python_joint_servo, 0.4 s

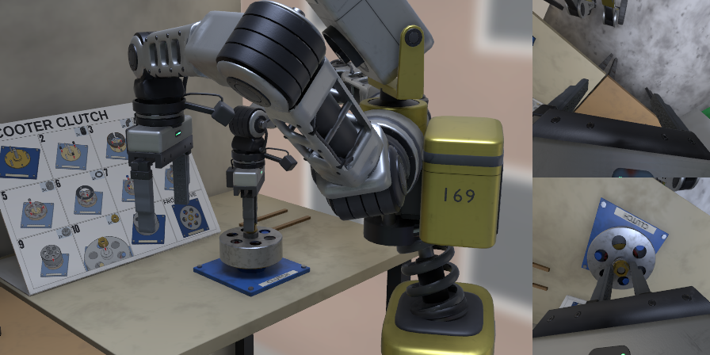R joints 98 63 -105 127 -92 81 -123, 344 -230 110, 0 0 -100, -13 99 0, 30. L joints -14 129 34 123 -50 82 -133, 319 248 297, 0 0 -100, 0 100 0, 110. Torso joints 434. Base. Camera -76 1138 618, 26 -92 -28, -96 -27 -1
right.servo_j([1.703, 1.094, -1.832, 2.222, -1.608, 1.421, -2.152])
right.gripper.move(0.030)
left.servo_j([-0.237, 2.246, 0.600, 2.154, -0.873, 1.430, -2.321])
left.gripper.move(0.110)
torso.move(0.434)
base.move(0.000, 0.000, 0.000)

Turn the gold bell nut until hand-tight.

right.servo_j([1.701, 1.093, -1.828, 2.223, -1.609, 1.423, -2.621])
